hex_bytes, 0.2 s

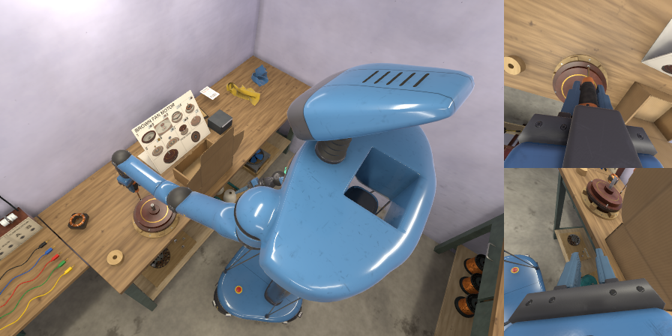R 81 1253 670, -82 55 -18, -50 -52 69, 30. L -414 1171 644, -1 100 1, 43 0 90, 30. Base. Camera 1380, 9 83 56, 99 -11 0

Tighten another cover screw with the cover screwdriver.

800800800800800800ADD7F77FE7FC7F97F527AFFF800800800
